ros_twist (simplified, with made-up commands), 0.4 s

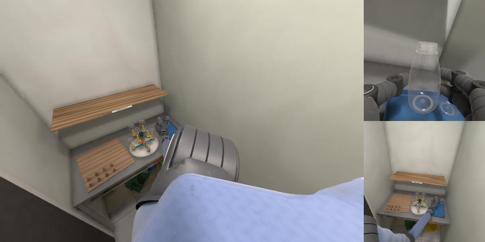R 560 -1109 876, 50 -86 -7, -83 -50 24, 49, tips 0 -37 177, 15 34 178, -15 36 178. Base. Head -77 38. Camera 76 -94 1760, 18 -76 -62, -97 -23 0

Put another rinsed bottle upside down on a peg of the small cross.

twist: {linear: {x: -0.089, y: 0.171, z: 0.144}, angular: {x: -0.89, y: 1.06, z: 0.34}}
gripper: {position: 0.034}
thumb: {thumb_x: 0.000, thumb_y: 0.000, thumb_z: 0.000}
index: {index_x: 0.000, index_y: 0.000, index_z: 0.000}
middle: {middle_x: 0.000, middle_y: 0.000, middle_z: 0.000}
cmd_vel: {linear: {x: 0.000, y: 0.000}, angular: {z: 0.000}}
head: {pan: 0.00, tilt: 0.00}
